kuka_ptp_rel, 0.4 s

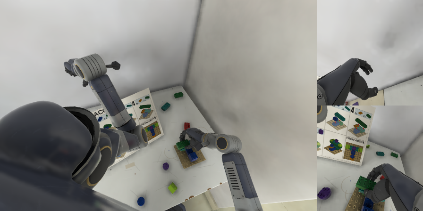R joints 10 19 -45 87 41 -68 -12, 404 81 74, -25 22 -94, 62 78 2, 26, tips 15 27 124, 23 68 125, 6 68 125, -10 43 56, -22 42 51. L joints 18 37 31 120 -42 -86 -15, 303 581 342, -13 46 -88, -39 -84 -38, 46, tips 15 -16 124, 24 -77 125, 7 -77 125, -10 -40 66, -21 -39 59. Torso joints 654. Base. Head 33 50. Camera 98 43 711, 54 35 -77, 54 -84 0

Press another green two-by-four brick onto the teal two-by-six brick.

R: PTP_REL {A1 0.19, A2 -0.03, A3 0.09, A4 -0.80, A5 1.20, A6 0.04, A7 -1.47}
R: GRIP(11.4)
L: GRIP(45.8)
